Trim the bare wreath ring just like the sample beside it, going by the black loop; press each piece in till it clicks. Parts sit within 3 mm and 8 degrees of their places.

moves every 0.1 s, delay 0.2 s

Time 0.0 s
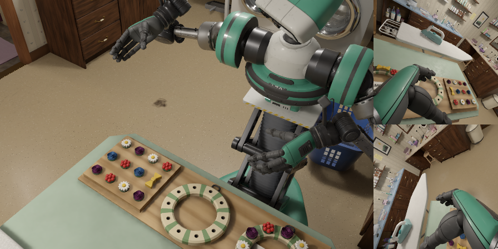C543 R460649483473522406417543534096t515488623i521606624m504606625r487607622l472604602e482685579 L554685421425544550551489585096t515512623i521394624m504394625r487393622l472396602e665720433

hold
R500497501 L500497501
R501490501e500494498 L501490501e503489500
R501481502e500485498 L501481501e504478502
R501472502499500501500e501476500 L501473501499500501500e505470503
R501472502e501473501 L501472501e503470501
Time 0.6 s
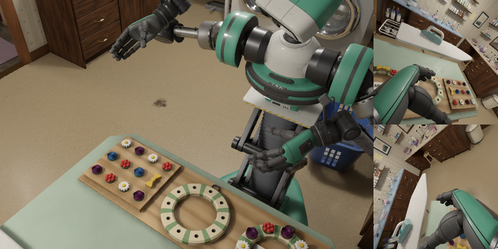C543 R460646483473522406417544534096t515488623i521606624m504606625r487607622l472604602e482684579 L554682421425544550551489585096t515512623i521394624m504394625r487393622l472396602e665719433

R501474500e501473501 L500474500e502472500
R500478499e501475502 L500477499e501475502
R499481499e502477502 L499481499e502476504
R499480500e502477502 L500480500e502476503
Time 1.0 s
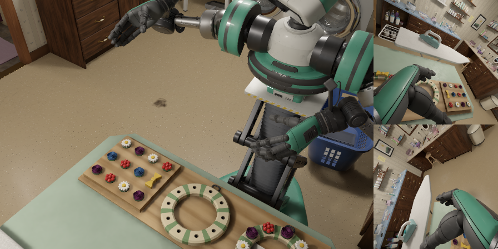C543 R461635483473521406416543534096t515488623i521606624m504606625r487607622l472604602e482674579 L555671422425543550551490585096t515512623i521394624m504394625r487393622l472396602e666707433

R500480500e501477501 L500480500e502476503
R500480499e501477501 L500480500e501477503
R500484498500500499500e501482500 L500485499501500499500e503478505
R499491499501500499500e501490498 L499492499e504483505
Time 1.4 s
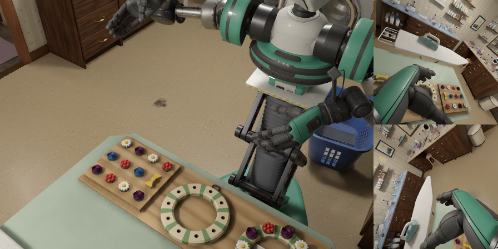C543 R460628483473521406416543534096t515488623i521606624m504606625r487607622l472604602e483664580 L555664421425543550551490585096t515512623i521394624m504394625r487393622l472396602e667697434

R499498499
hold
hold
hold
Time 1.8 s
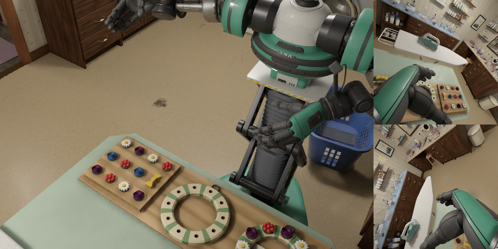C543 R460624483473522406417544534096t515488623i521606624m504606625r487607622l472604602e483660580 L554660421425544550551489585096t515512623i521394624m504394625r487393622l472396602e668690436

hold
hold
Ri499500500m500491500r500498500
Ri497500500m500470494r500475500l501490505
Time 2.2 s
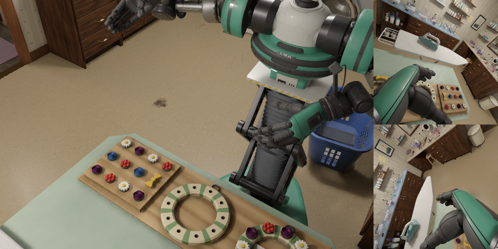C543 R460624482473522406417544534096t515488623i521606624m504606625r487607622l472604602e483660580 L554660421425544550551488585096t515512623i521394624m504394625r487393622l472396602e668690436

Ri495500500m501447474r501445484l504460505
Ri495500500m502449453r502441459l507438484
Rm502470457r502461446l506448457
Rr502487462l503475456
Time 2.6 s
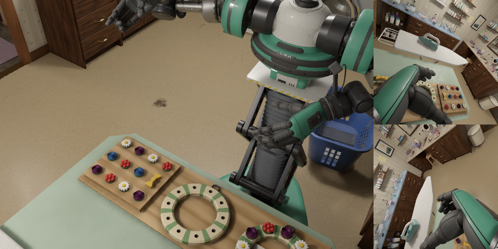C543 R460624483473522406417544534081t515488623i517605624m505562610r488565615l474578610e483660580 L554660421425544550551489585096t515512623i521394624m504394625r487393622l472396602e668690436

Rl500497472
Rm500499498r500500495l500500493
Rr500500498l501500498
Rl501500498
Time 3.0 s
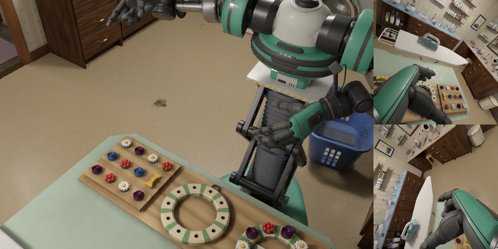C543 R460624483473522406417544534072t515488623i515605624m506544575r490540568l478539562e483660580 L554660421425544550551489585096t515512623i521394624m504394625r487393622l472396602e668690436

Rl501500498
hold
Rl500500499
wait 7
R501500500
R502501498499499499500
R504503495498496497500
R507505491498494494500
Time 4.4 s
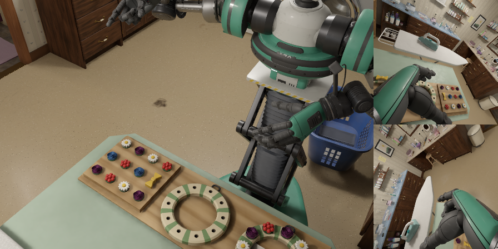C543 R460624483473522406417544534072t515488623i515605624m506543575r490540566l479539560e483660580 L554660421425544550551489585096t515512623i521394624m504394625r487393622l472396602e668690436

R511507488497492492500e501500501
R514508485496490490500e501500502
R518509484495488487500e501503501
R521509482494487484500e500505499
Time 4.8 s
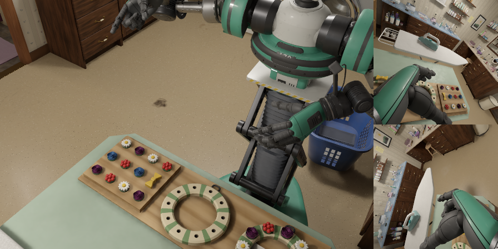C543 R464626478483520403418552525072t515488623i515605624m506543575r490540566l479539560e483661579 L554660421425544550551489585096t515512623i521394624m504394625r487393622l472396602e668690436

R525508481492485481500e501506499
R529506481491484478500e502505502
R532503483489484475500e503506502
R534497485488484472500e502507500
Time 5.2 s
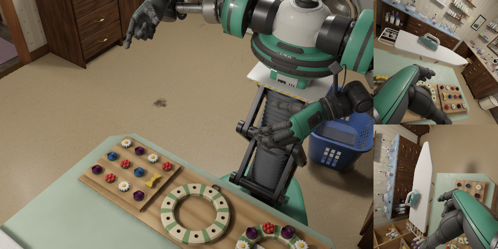C543 R474630471506512401430572505072t515488623i515605624m506543575r490540566l479539560e483662579 L554660421425544550551489585096t515512623i521394624m504394625r487393622l472396602e668690436

R534493487487484469500e502509500
R533487489486484465500e502508499
R530481492485485461500e503509501
R524474496485486458500e503509500
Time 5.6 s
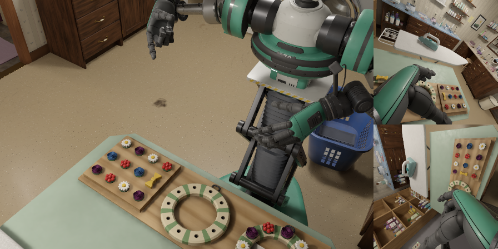C543 R488627465527488404466592479072t515488623i515605624m506543575r490540566l479539560e484664580 L554660421425544550551489585096t515512623i521394624m504394625r487393622l472396602e668690436

R516468500485487455500e504509502
R507464504485488452500e504509502
R495463506486490449500e505511503
R482464507487492447500e504511500
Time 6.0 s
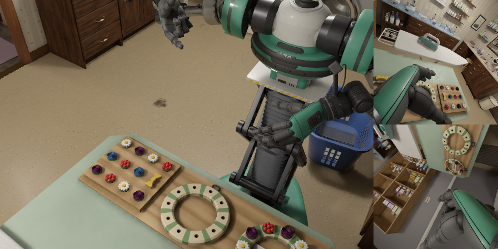C543 R496615464525453416527587459072t515488623i515605624m506543575r490540566l479539560e485667580 L554660421425544550551489585096t515512623i521394624m504394625r487393622l472396602e668690436

R469466508488493445500e505510502
R457474509489495442500e506512502
R447482509491496441500e506510503
R439494508493497441500e506510503
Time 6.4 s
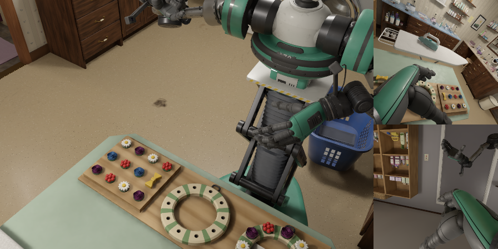C543 R489602466494433426576545453072t515488623i515605624m506543575r490540566l479539560e487670581 L554660421425544550551489585096t515512623i521394624m504394625r487393622l472396602e668690436

R435507506495497440500e506510503
R434520505496497440500e506510503
R437534503498497441500
R442544502500498442500
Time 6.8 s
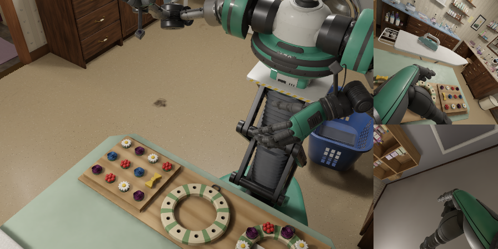C543 R461601470442457430581461456072t515488623i515605624m506543575r490540566l479539560e489673582 L554660421425544550551489585096t515512623i521394624m504394625r487393622l472396602e668690436

R450553501501498443500e507509503
R460560501502497444500e507509503
R471564500503496446500e507509503
R482565500504495449500e506508503
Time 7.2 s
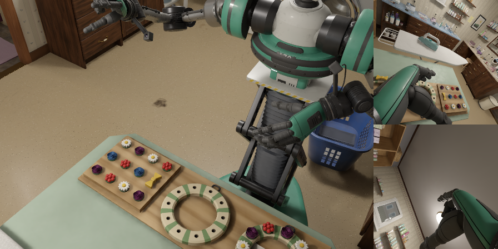C543 R438622471431511429530414458072t515488623i515605624m506543575r490540566l479539560e491676584 L554660421425544550551489585096t515512623i521394624m504394625r487393622l472396602e668690436

R491563500504495452500e505506503
R498562501505495454500e505506503
R502560503507496455500e504504501
R504558505508496457500e502503500
